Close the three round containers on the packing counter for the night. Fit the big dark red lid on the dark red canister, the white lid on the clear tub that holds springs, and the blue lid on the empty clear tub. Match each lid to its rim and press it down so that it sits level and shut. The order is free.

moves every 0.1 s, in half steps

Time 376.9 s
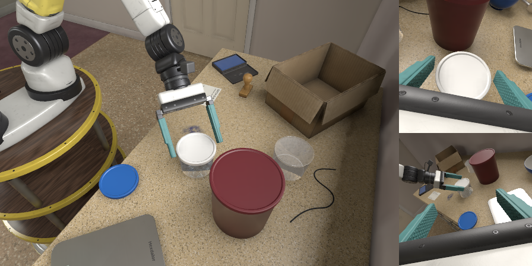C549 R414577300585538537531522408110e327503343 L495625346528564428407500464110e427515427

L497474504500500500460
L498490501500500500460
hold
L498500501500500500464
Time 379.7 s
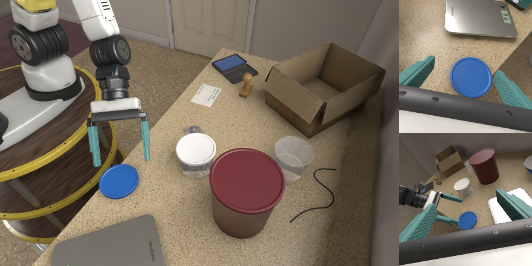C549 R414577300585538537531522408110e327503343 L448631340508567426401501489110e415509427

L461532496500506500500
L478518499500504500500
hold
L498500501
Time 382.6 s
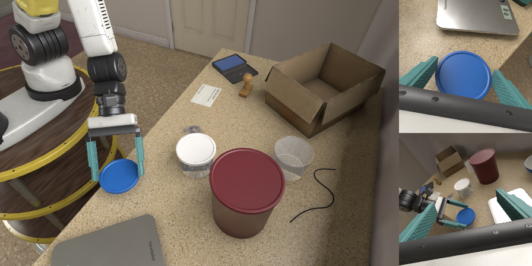C549 R414577300585538537531522408110e327503343 L446638334509567426401500489100e420512420

L553424519496486497500
L568428523496484497500
L582442528495482498500
L590456533495482498500
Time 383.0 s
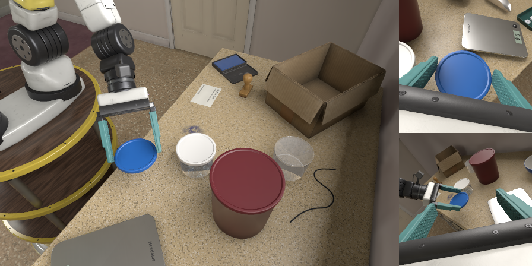C549 R414577300585538537531522408110e327503343 L459622338518565426403501477100e412507430

L596468534495484498500
L598478535496484497500
L598488534496482497500
L599494533496482497500
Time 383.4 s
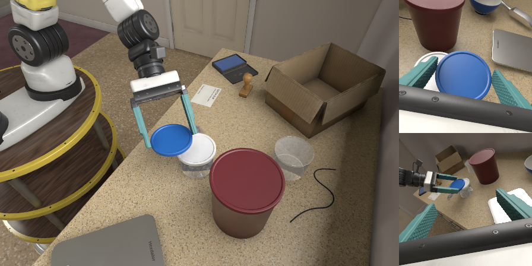C549 R414577300585538537531522408110e327503343 L483616346529562427407501463100e415509432

L600498535495482498500
L600498535495482498500
L599498531496484497500
L600500526496484497500
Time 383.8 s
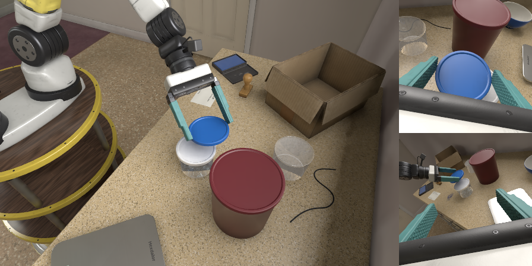C549 R414577300585538537531522408110e327503343 L506616353539559430412501452100e424513431

L602502520496482497500
L603504513496482495500
L602508505496482495500
L598510498496482497500
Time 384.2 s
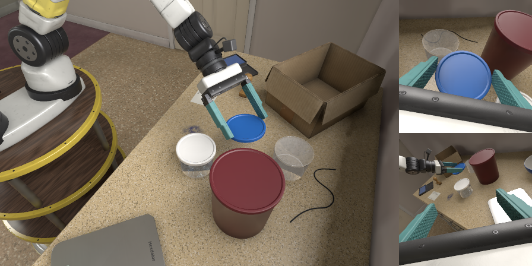C549 R414577300585538537531522408110e327503343 L529617356549557434419500441100e435521428

L579508494496486497500
L556504491496490497500
L527500496
L506498499
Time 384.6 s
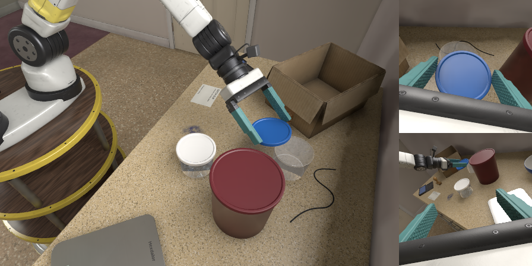C549 R414577300585538537531522408110e327503343 L542619354554555437424500435100e442527425

hold
hold
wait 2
L497498499
hold
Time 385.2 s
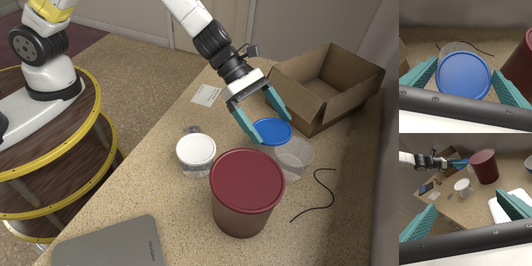C549 R414577300585538537531522408110e327503343 L543619354555555437424500435100e442527425

L496498500
hold
hold
L498498501
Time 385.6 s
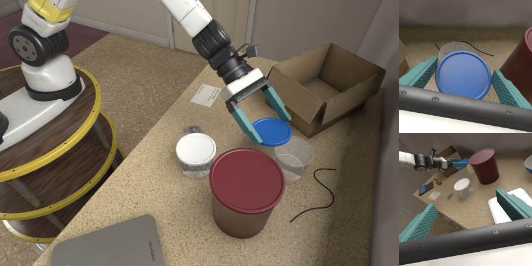C549 R414577300585538537531522408110e327503343 L542619354555555437424500435100e442526425

L511498495
L530500484501500502500
L540504472
L545506468
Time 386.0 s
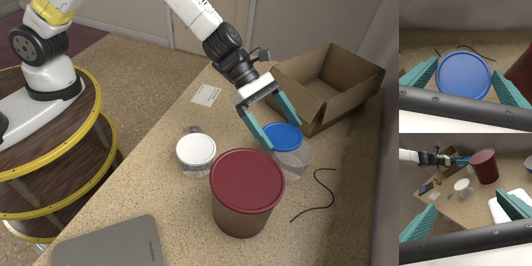C549 R414577300585538537531522408110e327503343 L549620349554556437424500435100e445530423

L541508474
L527512483
L515514491
L506512495
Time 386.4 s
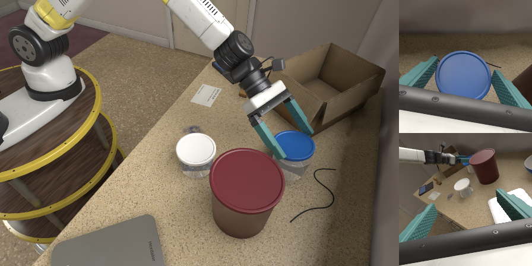C549 R414577300585538537531522408110e327503343 L555623345554556437424500435100e450536418

L505508496
L506502493
L507502492504500503500
L504506494509500509500
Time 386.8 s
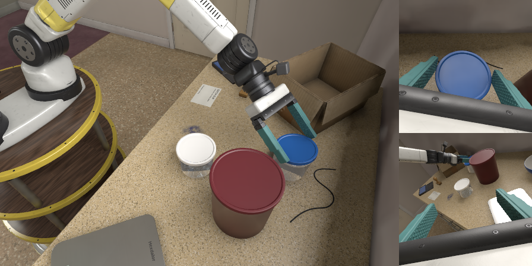C549 R414577300585538537531522408110e327503343 L557624344553558438424500435100e451538416

L500508496514500511500
L501508497514498511500
L500506500511498508500
L498506501507500506500
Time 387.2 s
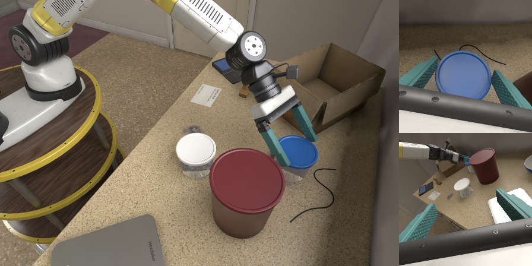C549 R414577300585538537531522408110e327503343 L557626343549567444424500435100e449540406

L496506502504500503500
hold
hold
L498498501500500500500
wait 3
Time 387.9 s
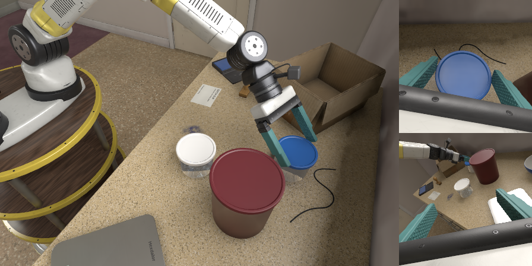C549 R414577300585538537531522408110e327503343 L557626343548568444425500434100e449540405

L499498503500500500510
hold
hold
hold
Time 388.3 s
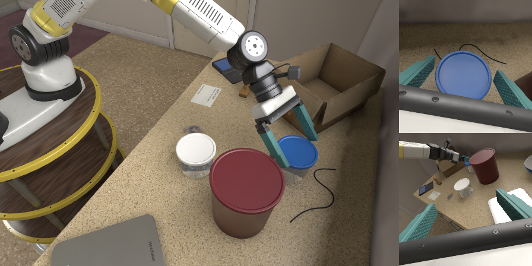C549 R414577300585538537531522408110e327503343 L557626343548568444425500434110e449540404

hold
L496486502
L495472504500500500460
L495474504500500500460
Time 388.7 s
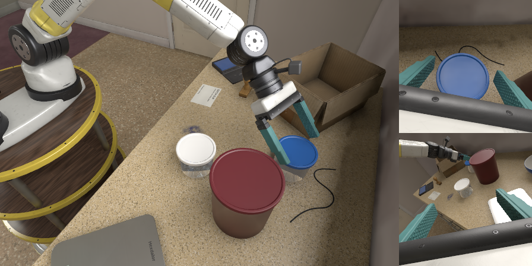C549 R414577300585538537531522408110e327503343 L557622343548568444425500434110e448539405

L496488502500500500460
L498498501500500500460
L499500503500500500479
hold
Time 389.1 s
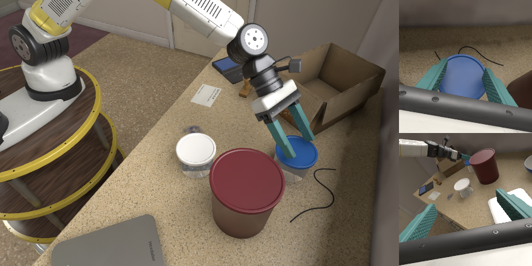C549 R414577300585538537531522408110e327503343 L557622343548568444424500434066e447538404

hold
L498506501
L498518501
L496532502
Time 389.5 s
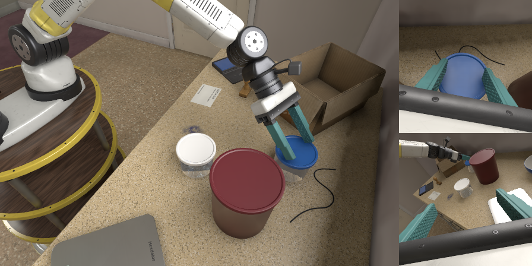C549 R414577300585538537531522408110e327503343 L557624343549567444425500434066e448539405

L496544502
L495550503
L495550504
hold
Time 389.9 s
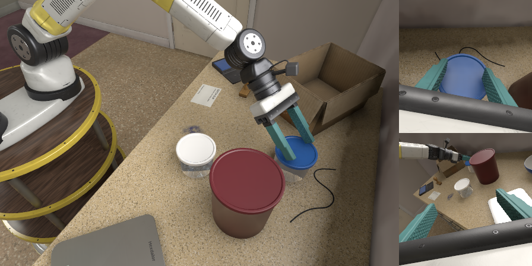C549 R414577300585538537531522408110e328503343 L557624343550565443425500434066e449539407

hold
L491524504504502505500
L486498509504502503540
L473462522501500502540
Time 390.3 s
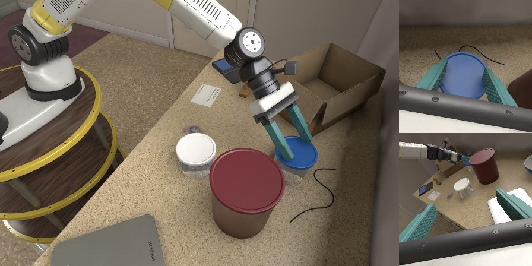C549 R415577300585538537531523408110e328503343 L556623344549566443424500435066e448538407

L458426533499500498540
L447418543496500495540
L443436544496500495534
L453454537
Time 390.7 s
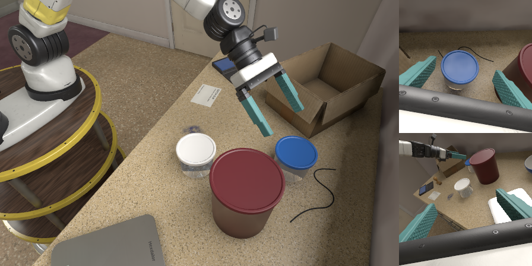C549 R414577300585538537531522408110e327503343 L545608353551563441425501434109e438524417

L466468527497502499500
L483484515
L494494507500500500500
hold
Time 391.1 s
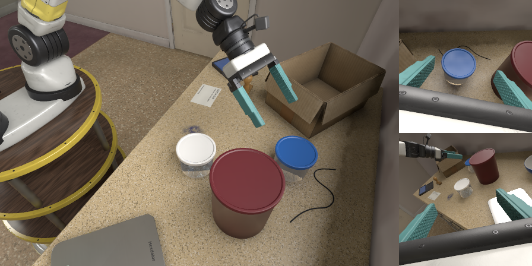C549 R414577300585538537531522408110e327503343 L542605356551562441424500435110e433520421

L498498501
hold
hold
hold
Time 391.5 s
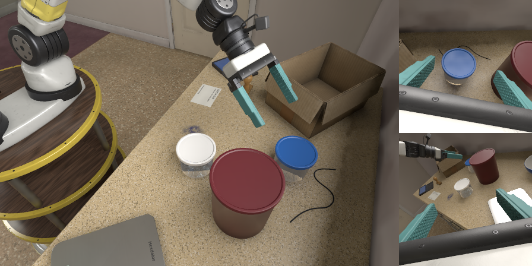C549 R414577300585538537531522408110e327503343 L542605356551562441424500435110e433520420

hold
hold
hold
hold
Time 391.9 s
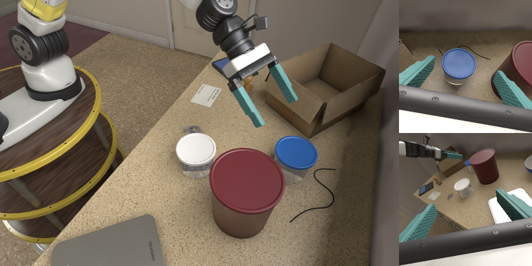C549 R414577300585538537531522408110e327503343 L542605356551562441424500435110e433520420

done
